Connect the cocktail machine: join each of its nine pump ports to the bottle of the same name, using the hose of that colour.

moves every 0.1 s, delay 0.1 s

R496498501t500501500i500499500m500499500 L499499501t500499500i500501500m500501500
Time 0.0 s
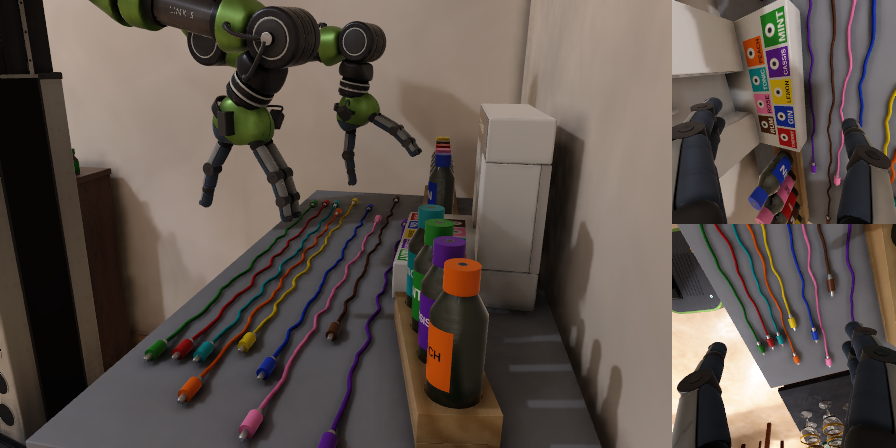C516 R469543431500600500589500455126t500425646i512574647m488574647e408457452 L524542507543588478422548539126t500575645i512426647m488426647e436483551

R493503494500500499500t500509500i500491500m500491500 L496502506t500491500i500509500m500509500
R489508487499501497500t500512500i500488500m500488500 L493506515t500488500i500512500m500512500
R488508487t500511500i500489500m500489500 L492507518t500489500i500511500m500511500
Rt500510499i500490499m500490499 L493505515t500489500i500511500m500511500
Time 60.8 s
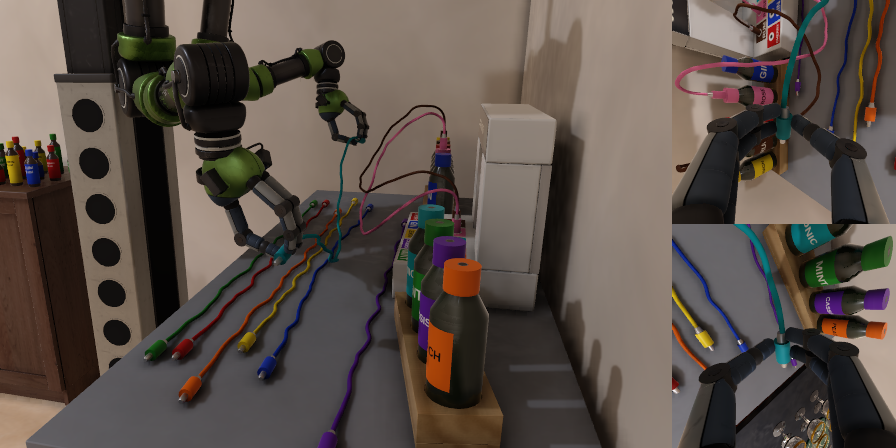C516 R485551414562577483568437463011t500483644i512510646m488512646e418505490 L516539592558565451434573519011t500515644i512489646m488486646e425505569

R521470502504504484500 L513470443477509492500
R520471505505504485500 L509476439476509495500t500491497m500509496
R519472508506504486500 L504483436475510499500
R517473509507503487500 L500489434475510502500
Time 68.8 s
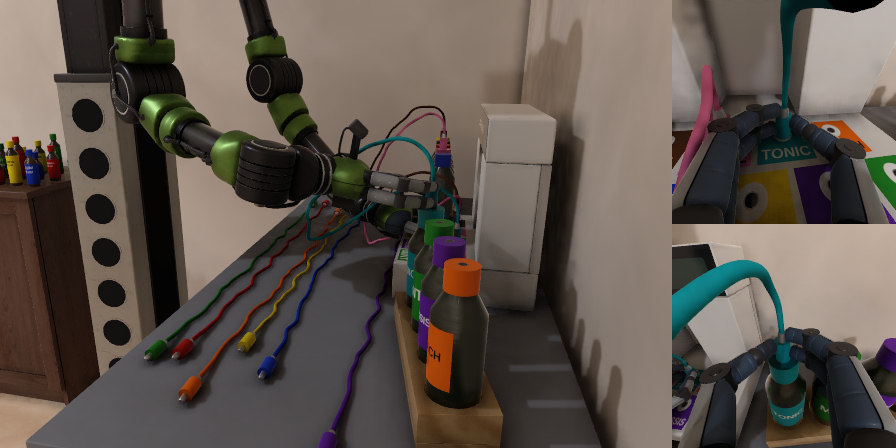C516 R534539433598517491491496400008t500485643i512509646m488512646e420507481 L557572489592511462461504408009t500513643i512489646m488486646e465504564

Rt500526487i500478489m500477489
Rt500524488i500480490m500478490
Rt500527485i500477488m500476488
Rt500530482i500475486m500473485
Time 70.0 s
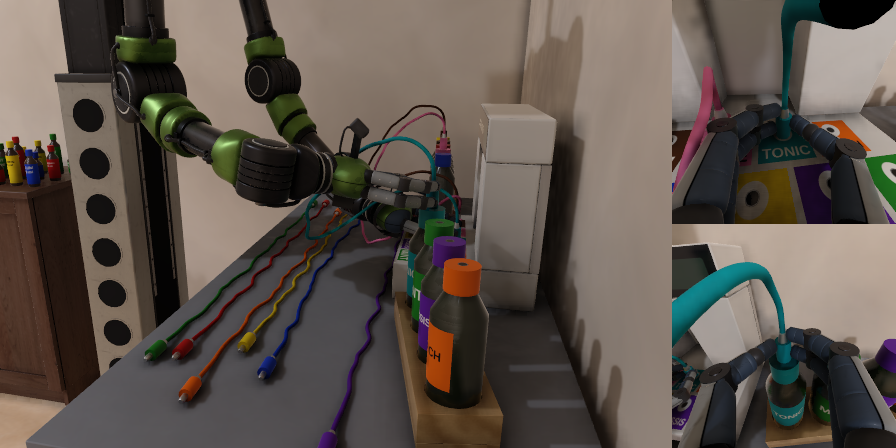C516 R534539433598517491491496400010t500485643i512510646m488513646e420506481 L557571489592512462461504408010t500514643i512489646m488486646e463504566

R480494503500500504500t500495502i500507501m500505501 L472493513502502505500i500492501
R477494503501500506500t500498501i500502500m500502500 L473492513503503506500t500502501
R475492503501500510500 L474492513503503507500i500499500
R473491503501500512500t500501500i500499500m500499500 L474492512503503507500i500502500
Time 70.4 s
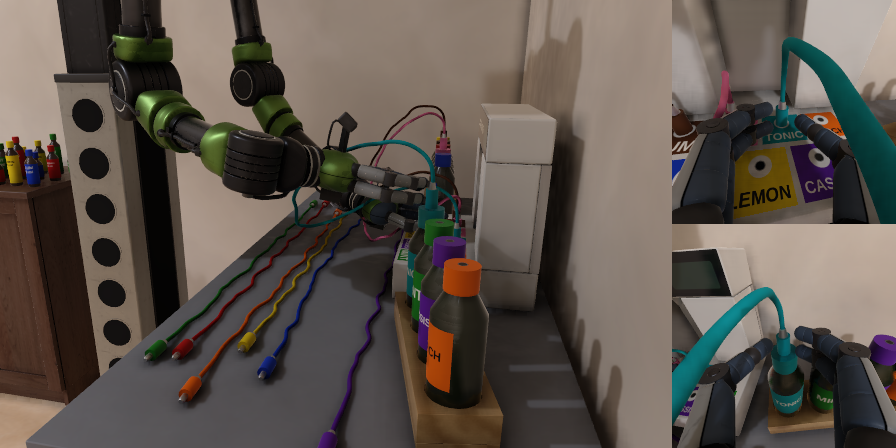C516 R529538434598519491492496400023t500479646i512520647m488520647e418506484 L550569492590515460459504409023t500520645i512480647m488481646e453507574

R472490503501500515500 L474491513504503507500
R472490503501500516500 L474491512504503507500
R473490503502500517500 L474491513504503508500
R474490503502500517500 L475492512504503508500
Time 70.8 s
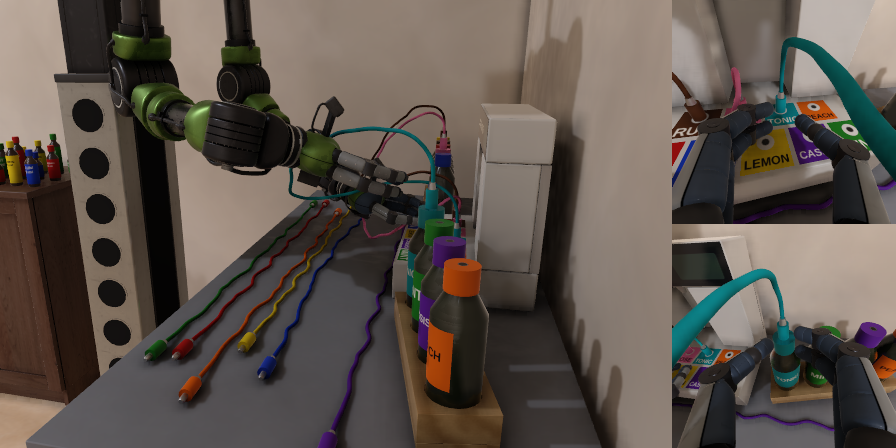C516 R521535434594533491492496400022t500480646i512519647m488519647e415505490 L541567496587524457455504411023t500521646i512481647m488480646e443507581

R474490503502500517500 L474492512504504508500
R474490502501500517500 L473492512505504509500
R474490503501500517500 L470492513505504509500
R474490503501500517500 L468492515506504510500
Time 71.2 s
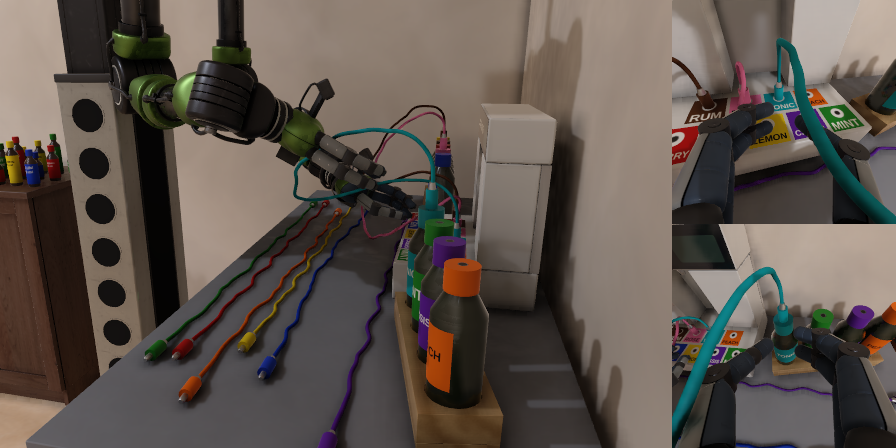C516 R513532435586550492493497400022t500480646i512519647m488519647e414504493 L533565499583534455451504413023t500521646i512481647m488480646e435507588

R474490503502500517500 L464491517507505511500
R475490502502500517500 L462491518507506512500
R477491502502500516500 L462491517507506512500
R480491502501500515500 L463492516507505511500
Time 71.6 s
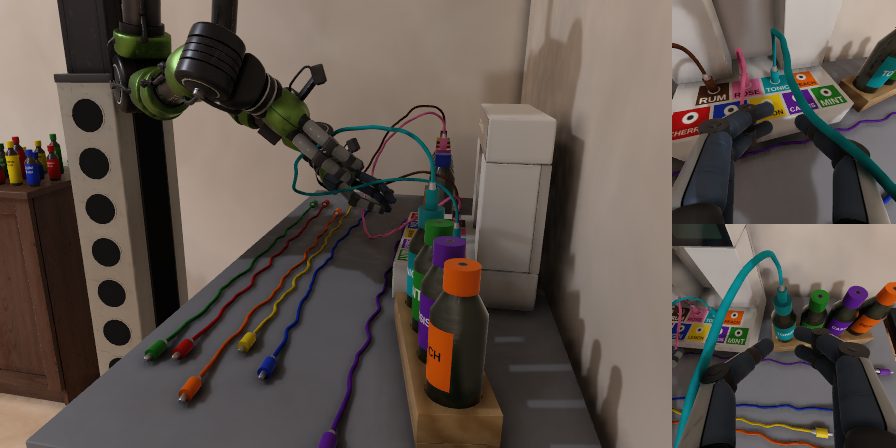C516 R505530436576565493493497400022t500480646i512519647m488519647e414503494 L523562504576546454446504416023t500521646i512481647m488480646e427505594

R483493502501500512500 L468493514507504510500
R487495501500500509500 L474495512506504508500
R491497501500500506500 L483496508
hold
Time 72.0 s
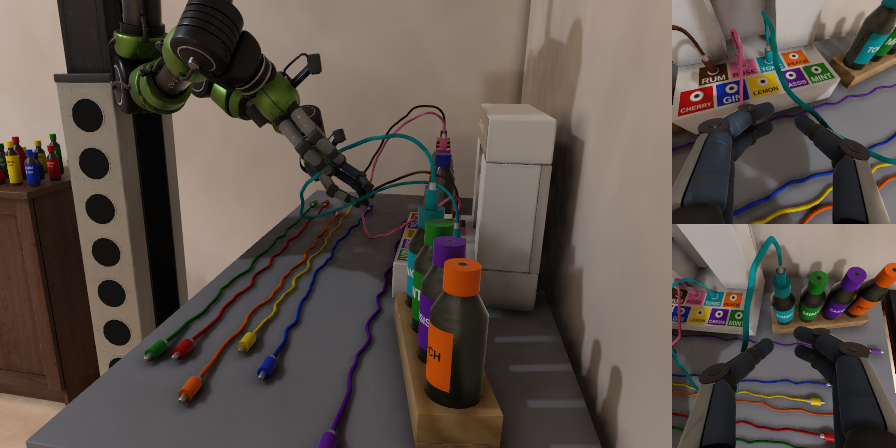C516 R499528436566575494494497400022t500480646i512519647m488519647e415504493 L513560508568557454442504419023t500521646i512481647m488480646e420502599

hold
hold
hold
hold
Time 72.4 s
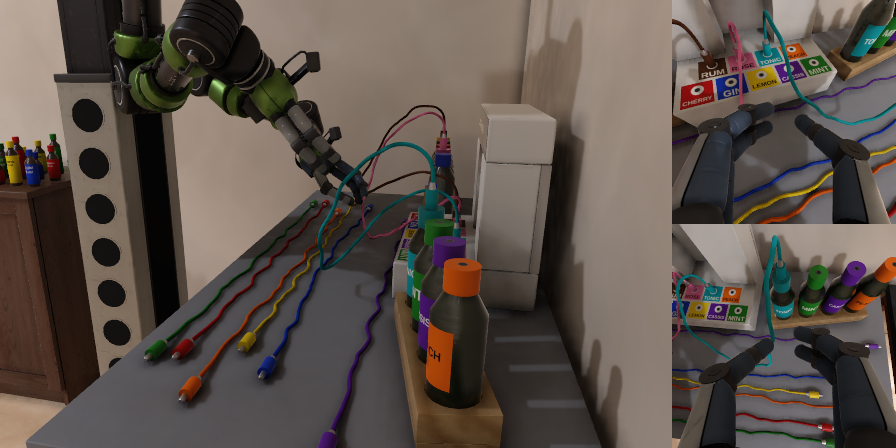C516 R498528437564576494494497400022t500480646i512519647m488519647e415504493 L510560509566559454441504420023t500521646i512481647m488480646e419502600

hold
R500500500
R500500499
hold
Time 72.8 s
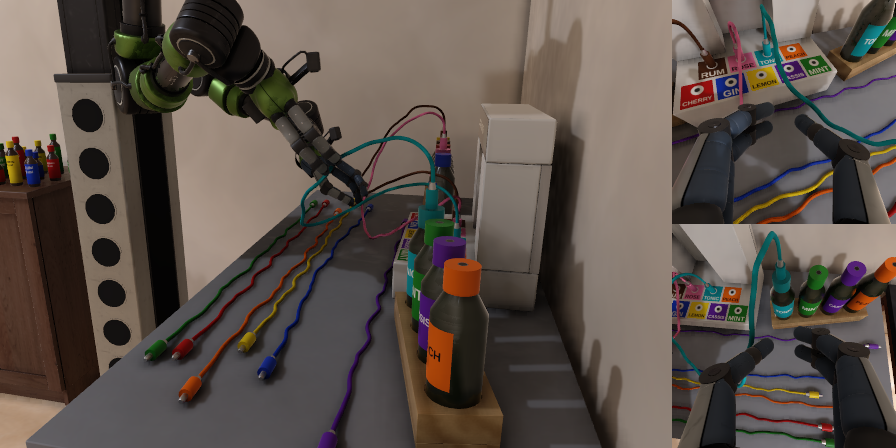C516 R498528437564576494494497400022t500480646i512519647m488519647e415504493 L510560509566559454441504420023t500521646i512481647m488480646e419502600

L500500500
R500500500
hold
hold
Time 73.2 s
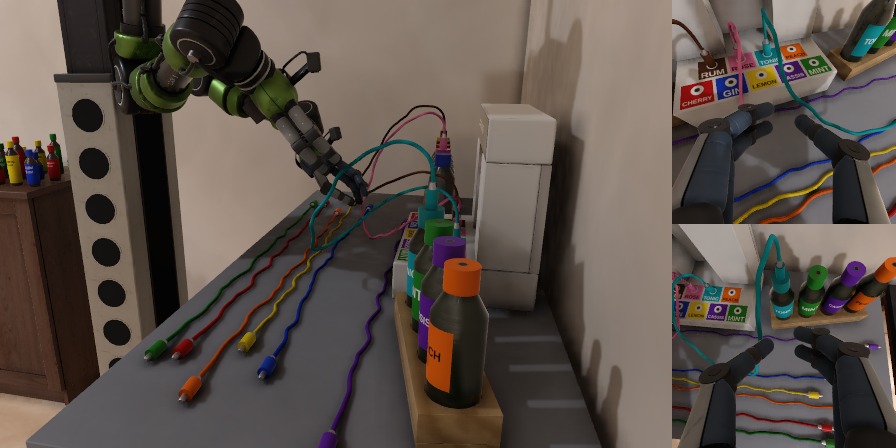C516 R498528436564576494494497400022t500480646i512519647m488519647e415504492 L510560509566559454441504420023t500521646i512481647m488480646e419502600

hold
hold
hold
hold
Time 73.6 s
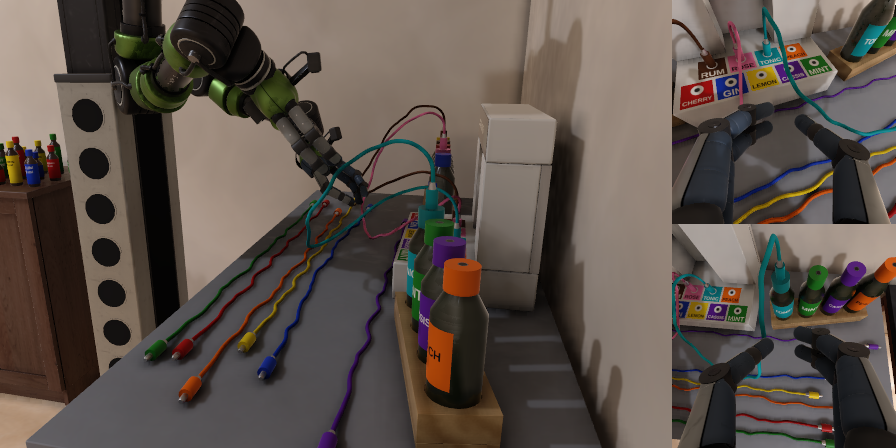C516 R498528436564576494494497400022t500480646i512519647m488519647e415504492 L510560509566559454441504420023t500521646i512481647m488480646e419502600

hold
hold
hold
hold
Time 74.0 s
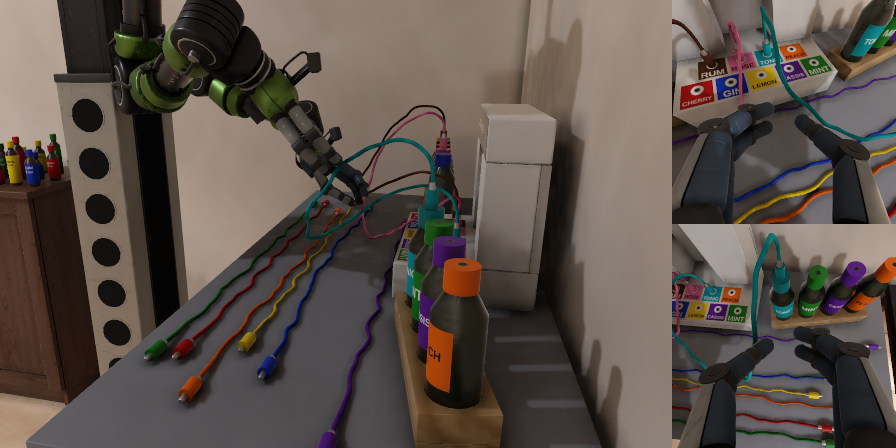C516 R498528436564576494494497400022t500480646i512519647m488519647e415504492 L510560509566559454441504420023t500521646i512481647m488480646e419502600

hold
hold
hold
hold
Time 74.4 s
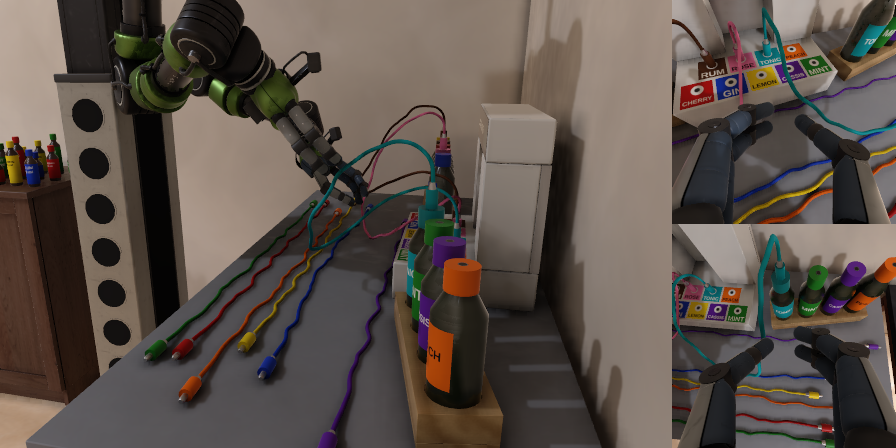C516 R498528436564576494494497400022t500480646i512519647m488519647e415504492 L510560509566559454441504420023t500521646i512481647m488480646e419502600

hold
hold
hold
hold
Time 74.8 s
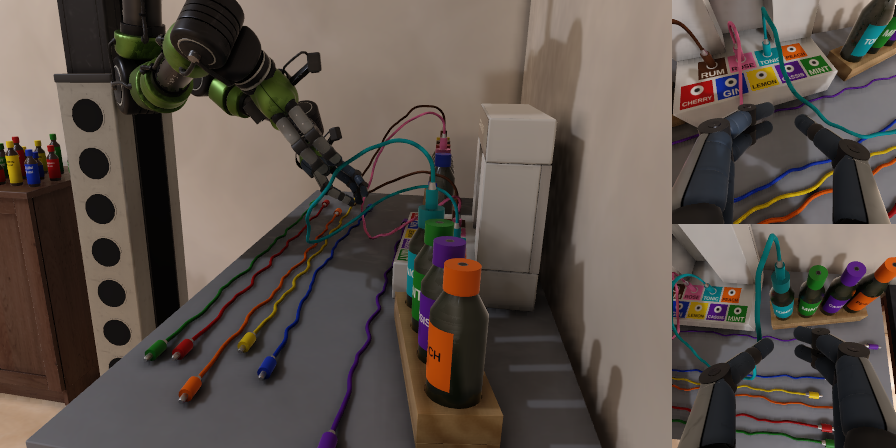C516 R498528436564576494494497400022t500480646i512519647m488519647e415504492 L510560509566559454441504420023t500521646i512481647m488480646e419502600

R499501500 L500498502
R499504497498499501500 L501490509503501499500
R498509493495497502500 L503481519506503498500
R497514488492495503500 L505470530510505497500
R496518486490494504500 L507462538513506496500
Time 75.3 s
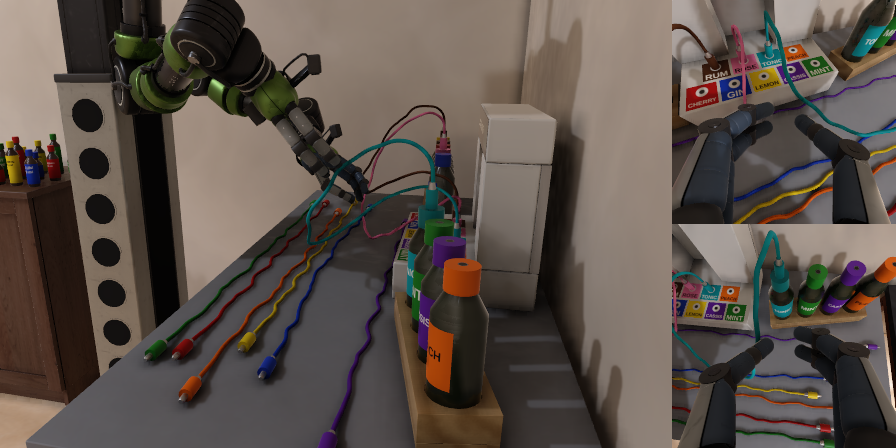C516 R498528436564577493494496400022t500480646i512519647m488519647e415504492 L511559511566560454440505420023t500521646i512481647m488480646e417502600

R495521484488493505500 L508457545516506496500
R494522485487492505500 L509455549519506496500
R493523485487491505500 L511455554521505496500
R493523486488491506500 L512456558522504496500
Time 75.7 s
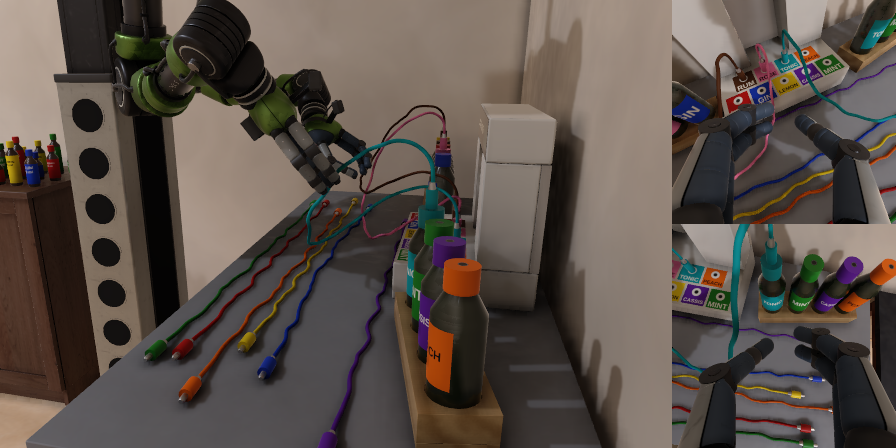C516 R497535431561578488502484401022t500480646i512519647m488519647e416505490 L513546524566563459435520427023t500521646i512481647m488480646e411500597

R491522487488491506500 L514459562523504496500
R490522489489491507500 L516462564524503496500
R489521490489490507500 L517466567525502496500
R488521491489489507500 L518471569525502497500
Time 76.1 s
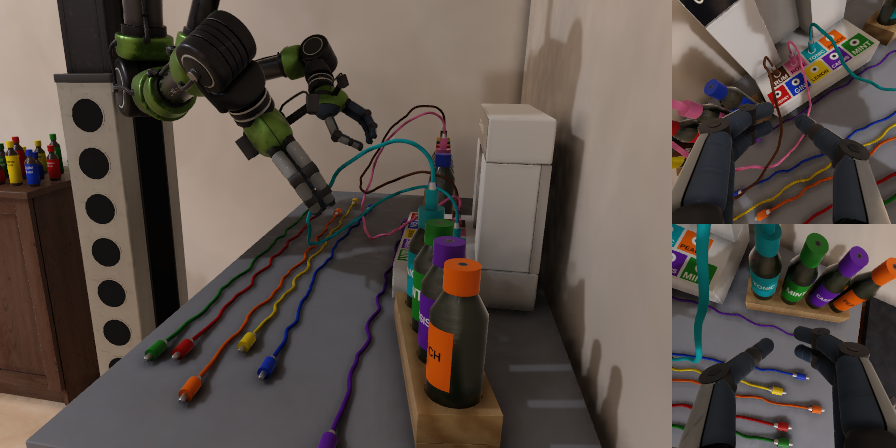C516 R495541427558580485512473404022t500480646i512519647m488519647e417505489 L516535539567568469433536435023t500521646i512481647m488480646e409500590

R487521492490489507500 L519478571525501498500
R486520493490489507500 L519485573525501499500
R485520494491489508500 L518492574524500499500
R485519494491488508500 L515499575523501500500
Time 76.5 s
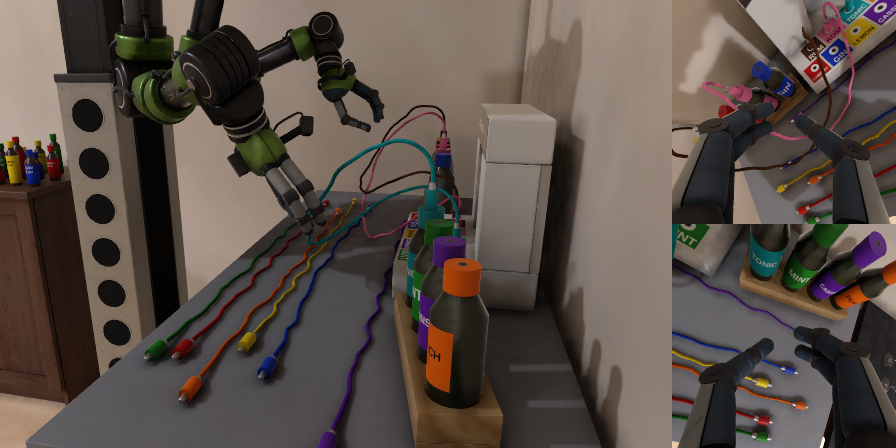C516 R491548424554582482524464410022t500480646i512519647m488519647e417505489 L522526560568572485433553448023t500521646i512481647m488480646e414503582

R485518494492488508500 L511507575521501501500m500501500
R485517494492488508500 L506514575520502503500
R485517494493488508500 L501521574519503505500
R486517495493488508500 L496527572517504507500
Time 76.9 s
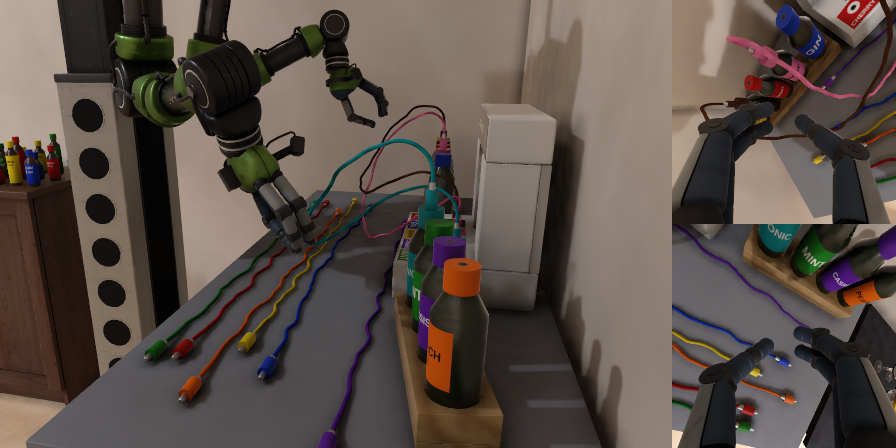C516 R486554422550585481540458418022t500480646i512519647m488519647e417505489 L527527586568573503432564465023t500521646i512481647m488481646e421505577

R487517494493487509500 L494533569516506510500
R488517493493487509500 L493538565514508512500
R489517492494487509500 L495544559512510515500
R490518491495488509500 L498548552510511517500
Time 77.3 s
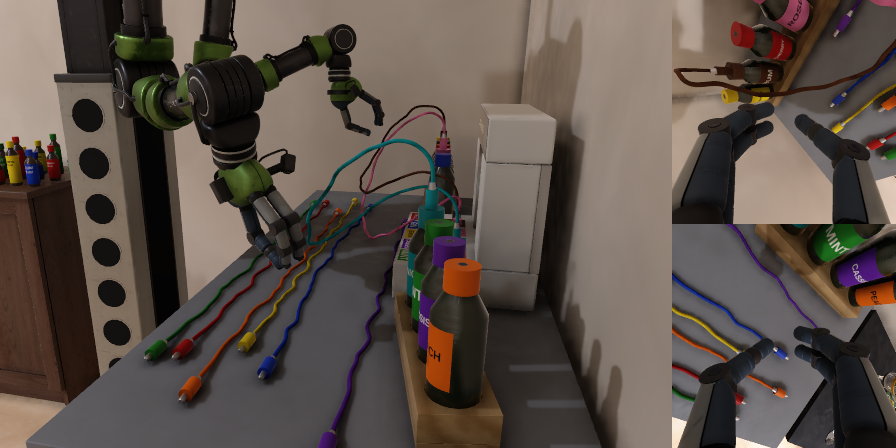C516 R482560420545587481554457428022t500480646i512519647m488519647e417505488 L525536608562578512425563479023t500521646i512481647m488481646e427506575

R492517490495488509500 L504551542507513519500
R493517489496487510500 L509551532505514520500
R495517488496487510500 L514550522504515521500
R495517487497487510500 L518548514503514520500
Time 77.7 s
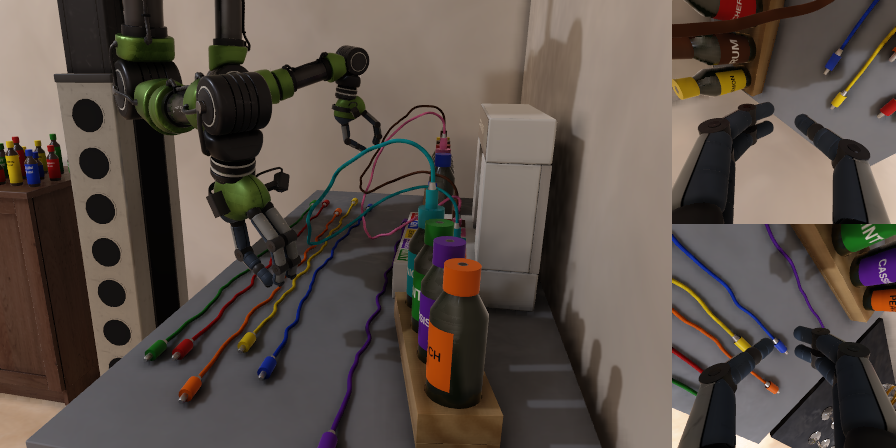C516 R479565417539590482567459438022t500480646i512519647m488519647e418506486 L525551622548587512413549495023t500521646i512481647m488481646e438507578

R496517486497488510500 L521545507502514519500
R497516485498488510500 L523542502502513518500
R498515485498488511500 L523539497502512517500
R498515485498487511500 L522537491502511515500
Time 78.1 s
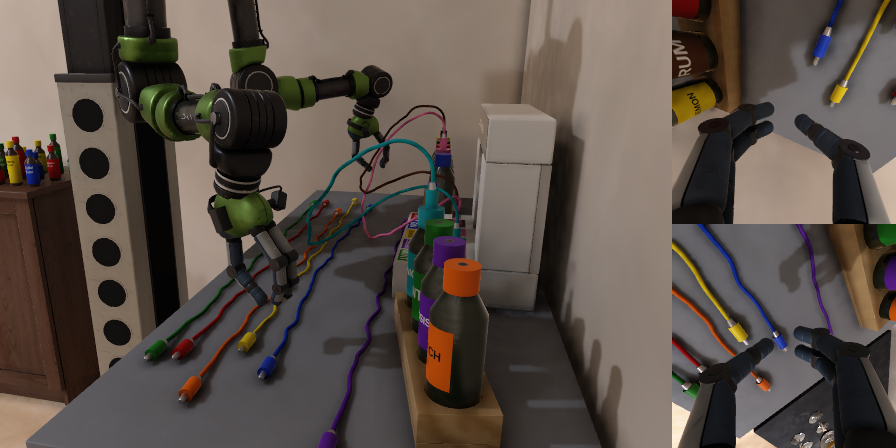C516 R478571413531594483579465449022t500480646i512519647m488519647e421507481 L531566625531595508405530509023t500521646i512481647m488481646e452507585

R498515486498487511500 L517533483502509512500
R499515486498487510500 L511529474501507509500
R499514486499488510500 L498522467501505505500
R499514487499488510500 L487516464500503501500
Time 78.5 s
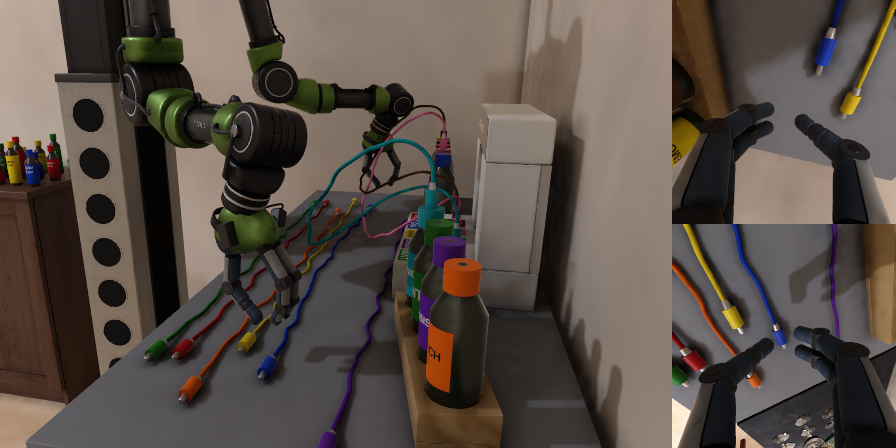C516 R478575409523596485588473461022t500480646i512519647m488519647e425507476 L537577621517598507403516520023t500521646i512481647m488481646e463505587

R499513488499489510500 L474511466
R499512490499490509500 L468506471499501497500
R499509492500492507500 L468503479499500497500
R499507495500494506500 L472501486499500497500
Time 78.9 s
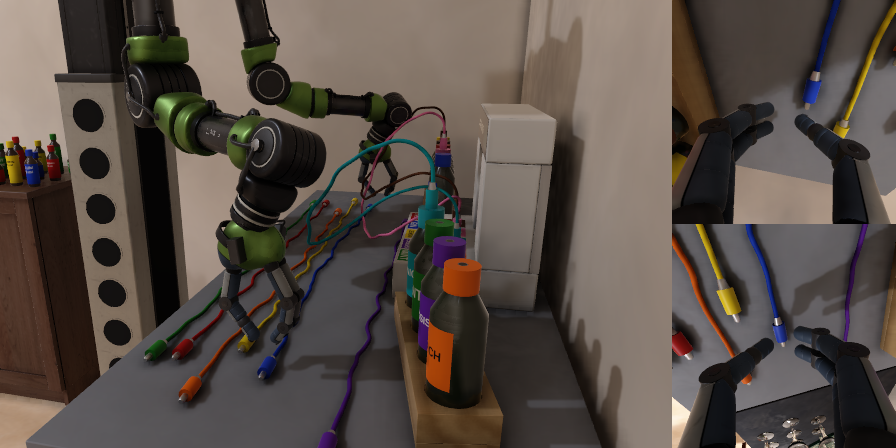C516 R478580405514598487595483473022t500480646i512519647m488519647e430507471 L532581611517598507404515523023t500521646i512481647m488481646e457506584

R500504497 L481500492
hold
hold
R499500500500499500500
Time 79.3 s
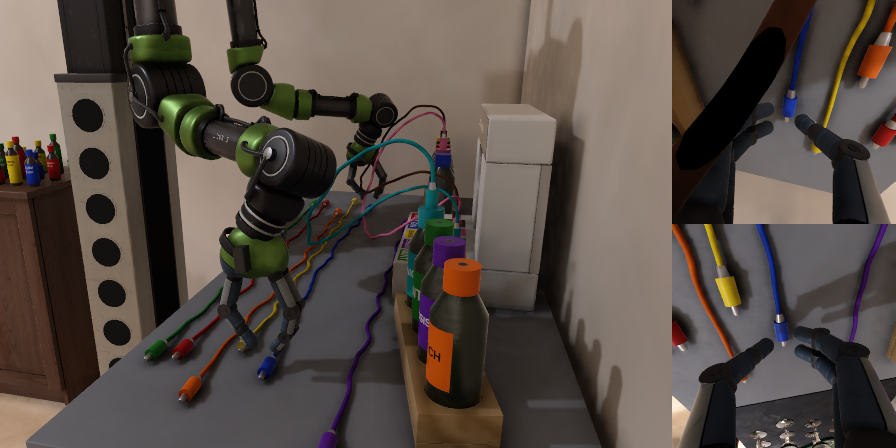C516 R477582403510599487597488478022t500480646i512519647m488519647e432507469 L525581607519598506404517523023t500521646i512481647m488481646e448507582

hold
hold
hold
hold
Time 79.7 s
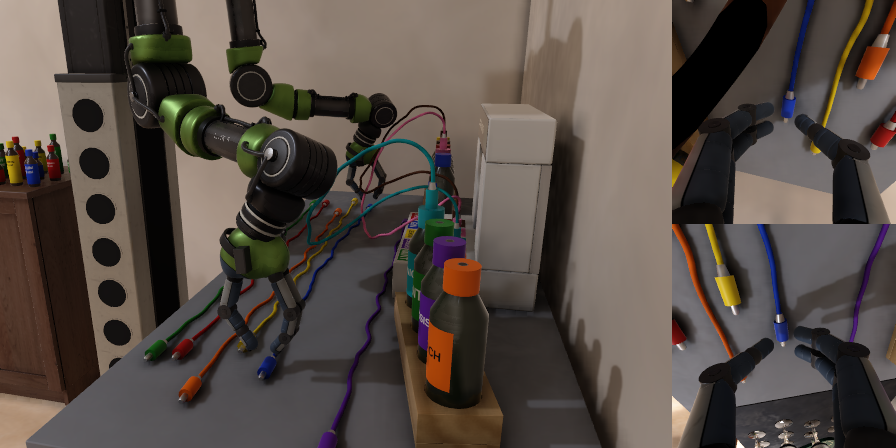C516 R477582403510599487597488479022t500480646i512519647m488519647e432507469 L525582607519598506404517523023t500521646i512481647m488481646e448507582

hold
R500507503500499501500 L499507498501501503500
R501514506500499503500 L499515496501502506500
R501519506501498504500 L499520495502503508500
R501520504501498504500 L500521497502503508500
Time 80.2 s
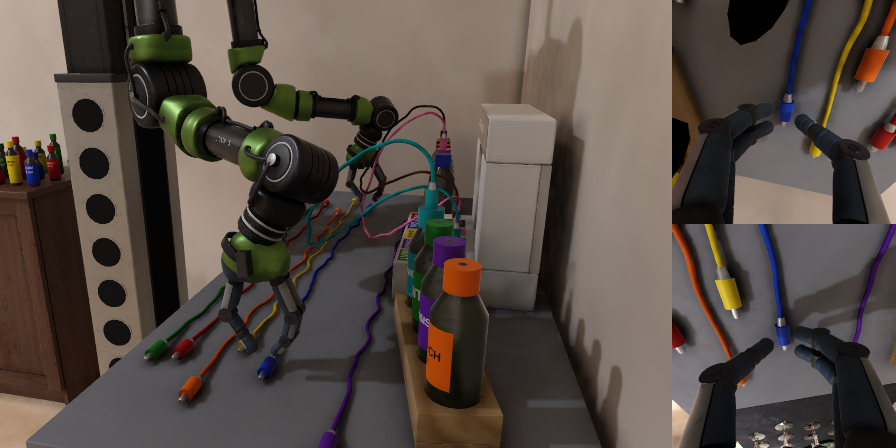C516 R477584404508599488597489479022t500480646i512519647m488519647e432507468 L524584607516598507404514524023t500521646i512481647m488481646e449507582

R500518501 L500519498502502506500
R499515501 L500515500
R499510500 L499510500
hold
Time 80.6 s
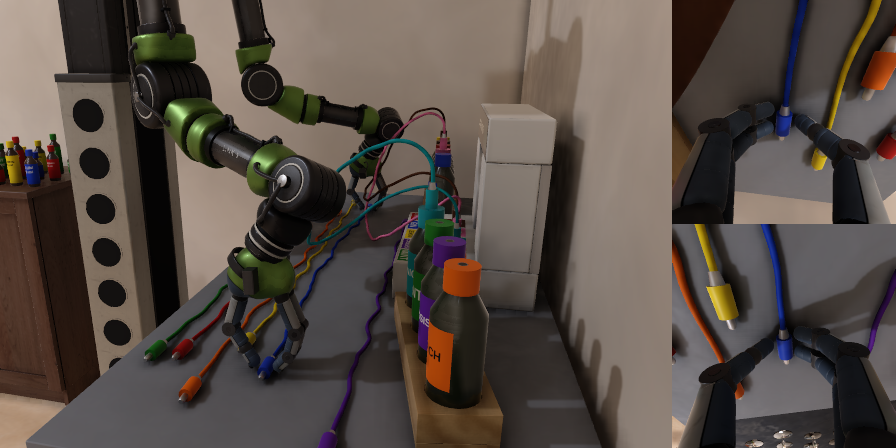C516 R478589405505599489598493481022t500480646i512519647m488519647e434507466 L525589606510599508404507526023t500521646i512481647m488481646e455507583

hold
Rt500499500
R500502500
hold
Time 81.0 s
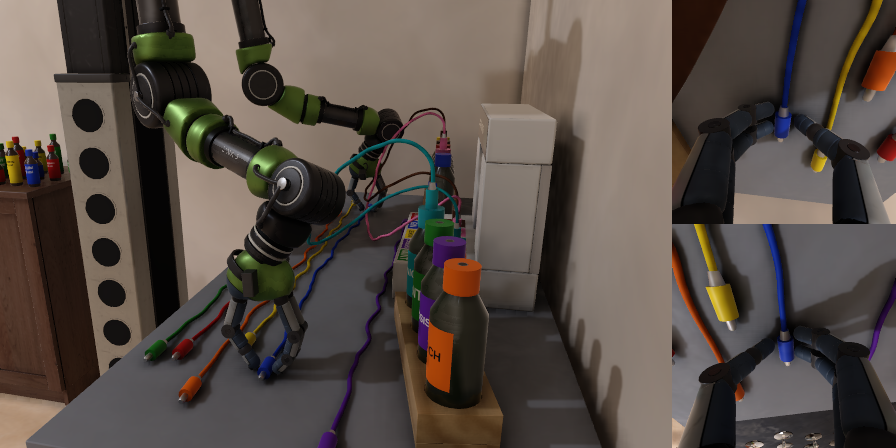C516 R478590405505599489598493481021t500481645i512519647m488519647e434507466 L524590606509599509404507526022t500520645i512481647m488481646e456506583

Rt500503500i500496500m500496500 Lt500496500i500504500m500503500
Ri500495500m500495500 L499502500i500505500m500504500
R500503500t500504501i500495500m500495500 L499503500t500495500i500505500m500504500
R500503500t500504501i500495500m500495500 Lt500496500i500505500m500504500
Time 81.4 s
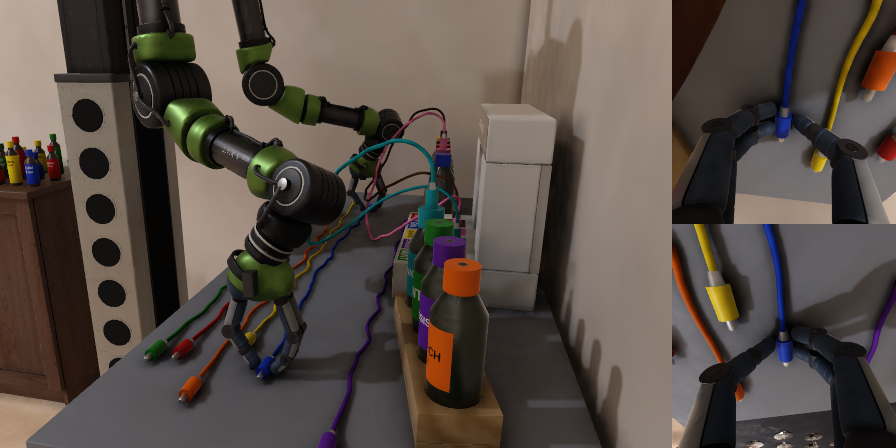C516 R477590405505599489598493481016t500482645i512516647m488516647e434507466 L524590606509599509404507526017t500517645i512484647m488484646e456506583

Ri500495500m500499500 Lt500496500i500505500m500499500
Rt500499500i500495500 Lt500501500i500505500m500499500
Rt500503499i500498499m500497499 Lt500497499i500503499m500503499
Rt500508497i500495497m500493497 Lt500492497i500506497m500507498
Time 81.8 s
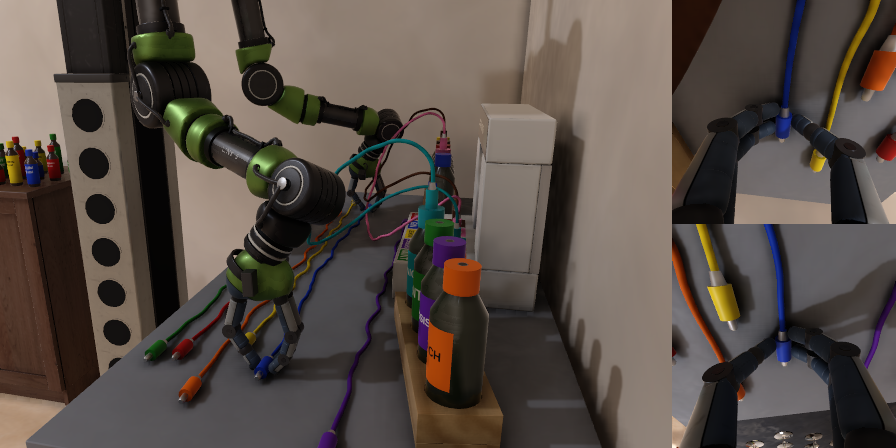C516 R477590405505599489598493481014t500483646i512513647m488515647e435507466 L524590606509599509404507526014t500517645i512487647m488484646e456506583

Rt500512495i500493496m500490496 Lt500487495i500508496m500510497
Rt500513496i500492497 Lm500508497
R500502500m500491497 Lt500490496
R500498501t500511497 L500497499499500499500m500508497
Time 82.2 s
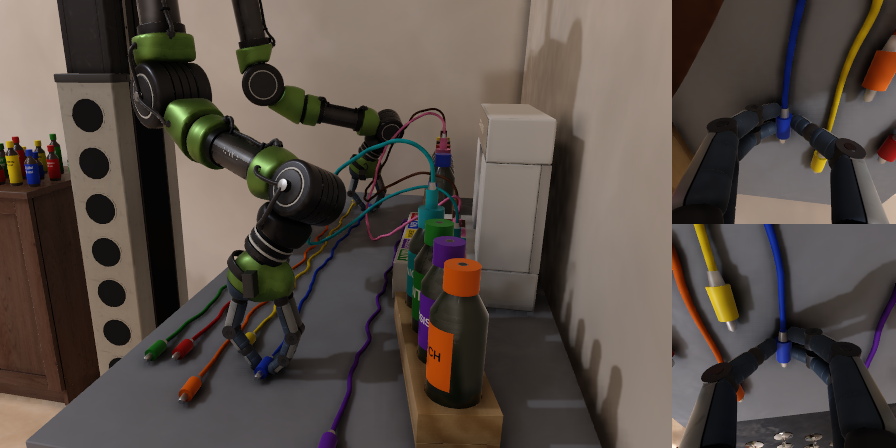C516 R477591405505599489598493481011t500485644i512512646m488513646e435507466 L524591606509599509404507526011t500515644i512488646m488486646e456507583

R500493501 L499492499499500497500
R500487502499500498500i500492497 L499485498499500496500
R500481504499500497500 L497480497498500494500
R499479506499500496500 L496478495498500493500
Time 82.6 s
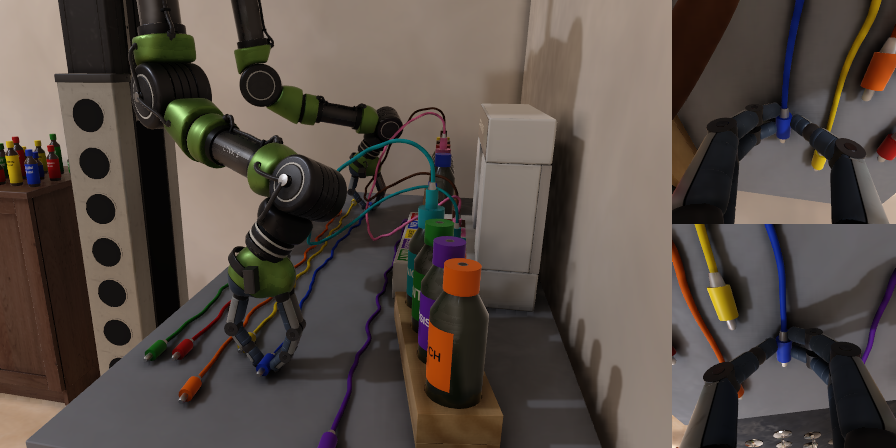C516 R478589405506599488598492481011t500485645i512512646m488514647e434507467 L525588606512599508404509526011t500515644i512488646m488486646e454507583

R499480508499500496500 L494480493498500493500
R499485507 L496485494499500494500
R500492505500500498500
R500497502
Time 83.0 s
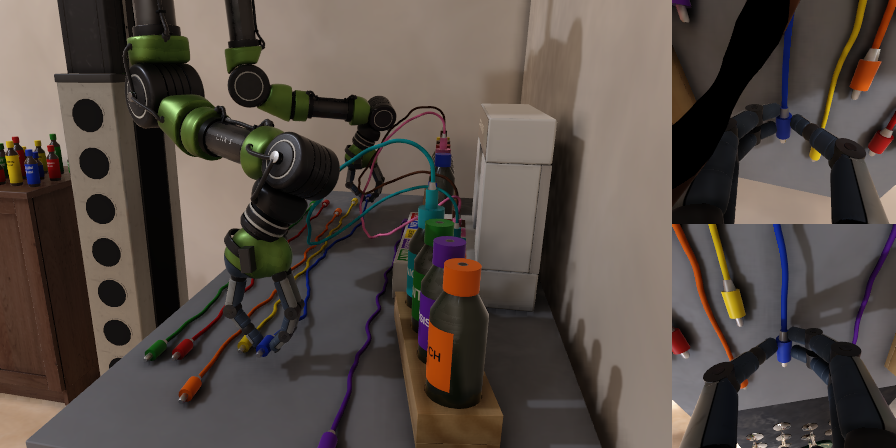C516 R478583407509599487597489481010t500485645i512512646m488514647e430507470 L524583604518598506405516526011t500515644i512488646m488486646e447507582

hold
hold
hold
hold
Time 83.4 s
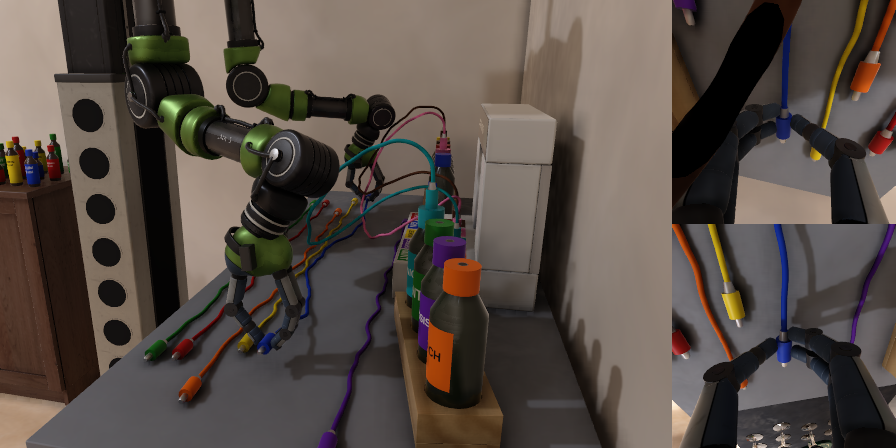C516 R478583407510599488597488481010t500485645i512512646m488514647e430507470 L524582603519598506405517526011t500515644i512488646m488486646e446507581

hold
L499500501
hold
R499500500 L499500501
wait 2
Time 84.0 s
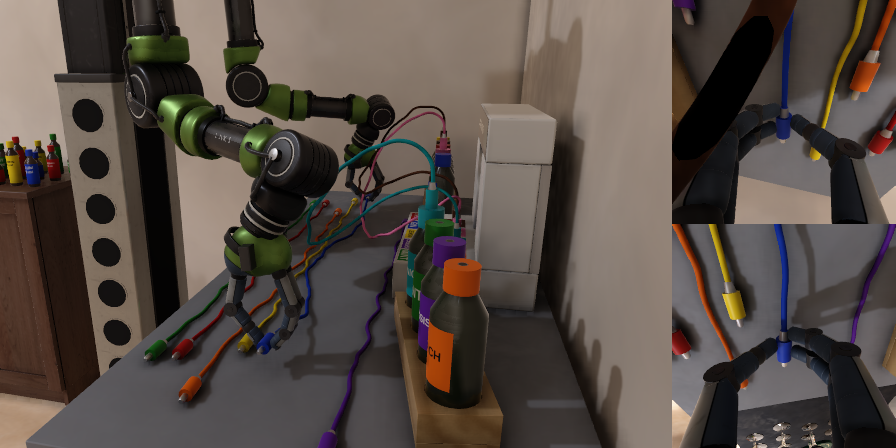C516 R478583407510599488597488481010t500485645i512512646m488514647e430507470 L524582604520598506405517526011t500515644i512488646m488486646e446507581

R491497502502497497500 L484498501497501500500
R483495504503493493500 L470496502494503499500
R474491506506489489500 L455492502490504498500
R470487507507486486500 L448489501488505497500
R470480509508485484500 L449484500486505497500
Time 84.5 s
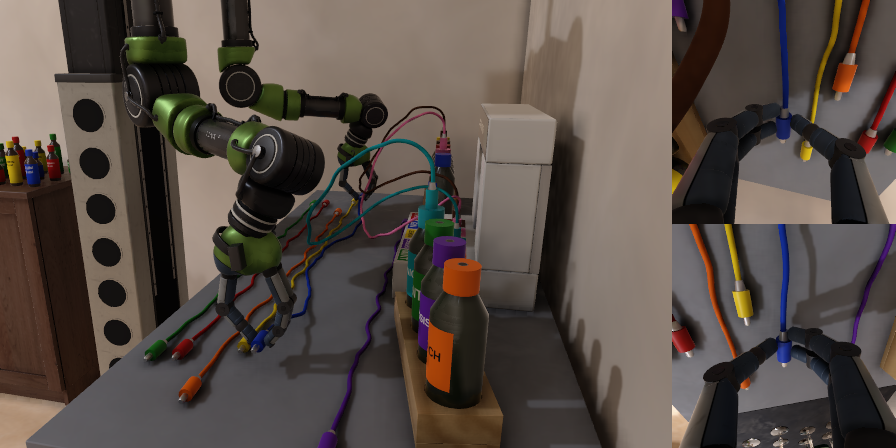C516 R475582408516598491598483486010t500485645i512512646m488514647e427507474 L517581604520598501406519527011t500515644i512488646m488486646e440507580

R474473511508484483500 L455480499485506496500
R482465513508484482500 L467474499485505494500
R490459515508484481500 L478469499484504491500
R500453519509485479500 L491463500485502489500
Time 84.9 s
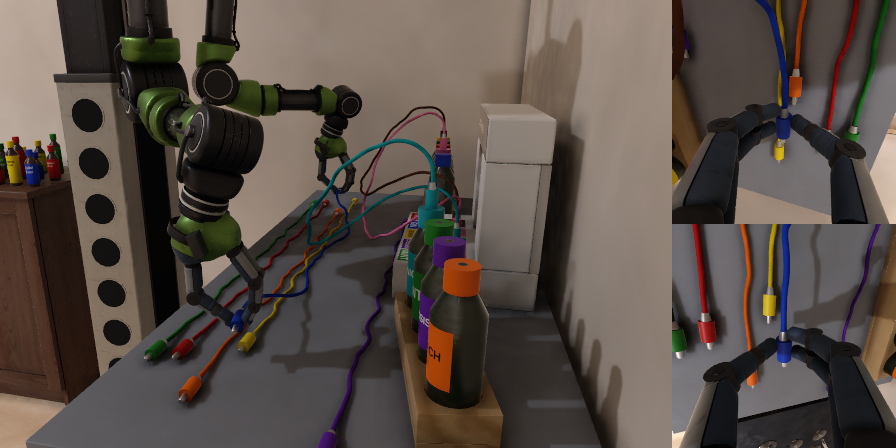C516 R467575411533594504594467499010t500485645i512512646m488514647e422506483 L503576603524596485408528528011t500515644i512488646m488486646e427506574

R508449522509485478500 L502459501485500486500
R517447525509486476500 L511456501486499484500
R523446527509486476500 L517455500487498483500
R529447530509485475500 L521454499488497482500
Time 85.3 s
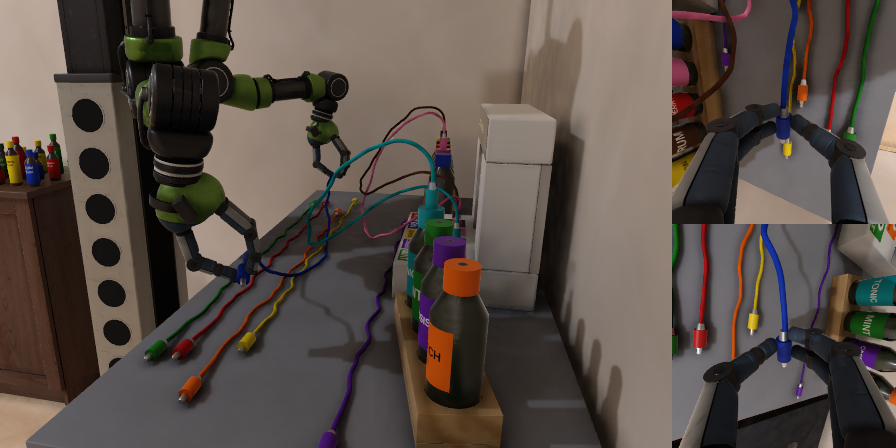C516 R469560418551584519584446509010t500485645i512512646m488514647e422506488 L502564603536588470413544524011t500515644i512488646m488486646e425505569

R533448533509485476500 L524454497489495482500t500491498m500509497
R537450538509485476500 L525455494489494482500
R539452542510484476500 L526456491489493483500
R540455547511484477500 L526458488488492484500
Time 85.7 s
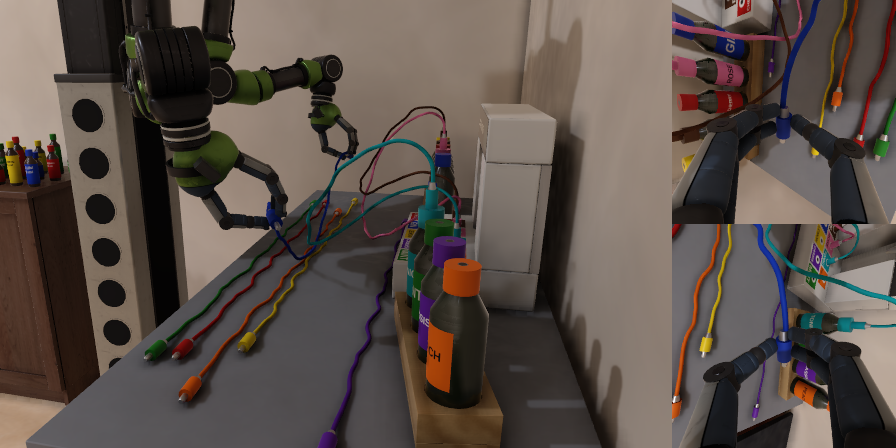C516 R477545426565569533568429514010t500485645i512512646m488514647e421505490 L509552602551577462421559515011t500515645i512488646m488486646e427505568

R541459552512484479500 L527460485487491486500
R540464557514484482500 L526462481486491488500
R538469562517484485500 L525465478485491490500
R535476568519484489500 L524467475485491492500
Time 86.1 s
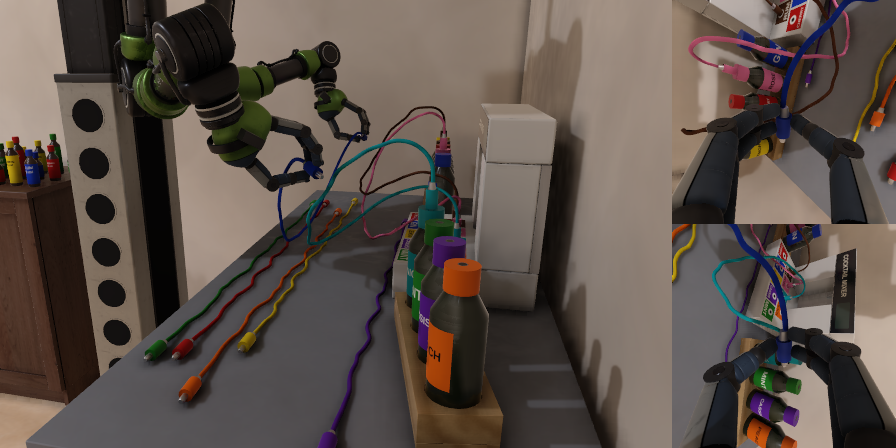C516 R491530443572546553545412515011t500485645i512512646m488514647e418505490 L518537598567561459432574499011t500515645i512488646m488486646e427505567

R532482572522485493500 L523470473484491494500
R528489576524486497500 L522472472484491496500
R525494579525487501500 L521474471483491496500
R522500580526489504500 L520475470483491497500
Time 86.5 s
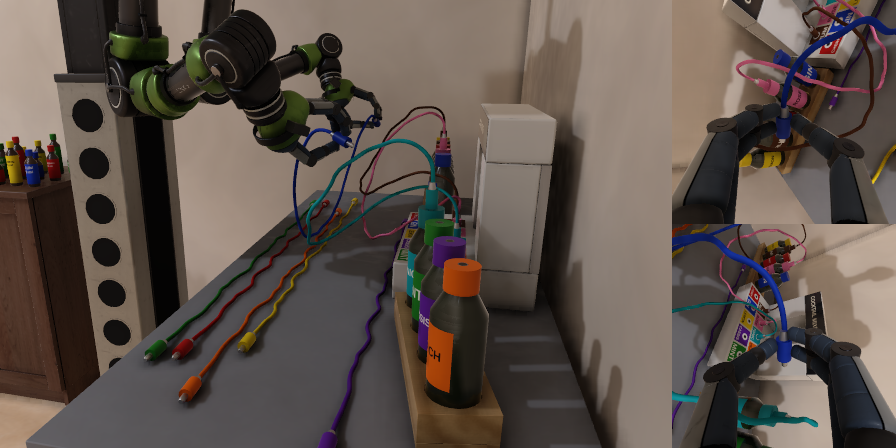C516 R501523462566529569535407505011t500485645i512512646m488514647e414505488 L525528591575551457438577483011t500515645i512488646m488486646e426505569

R520505581526492506500 L520476469482492497500
R519509579527496507500 L521477468481492498500
R519512576527500508500 L521479468481492498500
R520514569526504509500 L522481467481492498500
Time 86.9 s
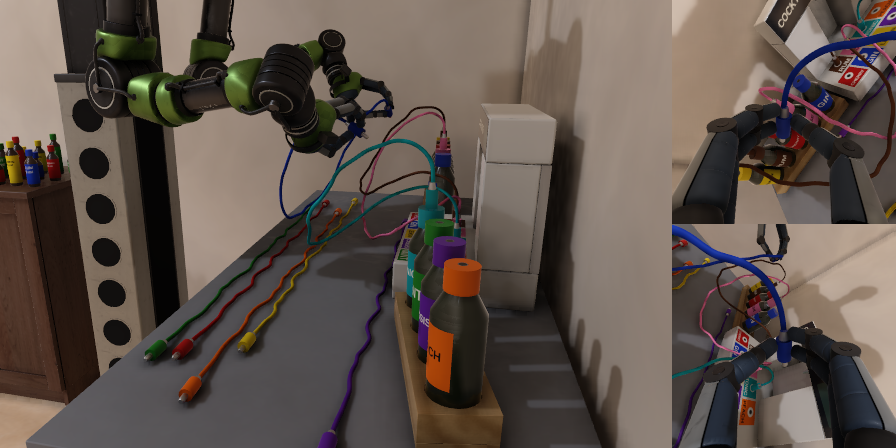C516 R508522489556508582539410482011t500485645i512512646m488514647e409505483 L533520581581539456444573462011t500515645i512488646m488486646e425505570

R520516560525508510500 L522484468481492498500
R521517548524512511500 L522487469481492498500
R523519537523515511500t500510496i500491496m500489496 L521489471481491498500
R524520527521518511500 L521492473481491498500
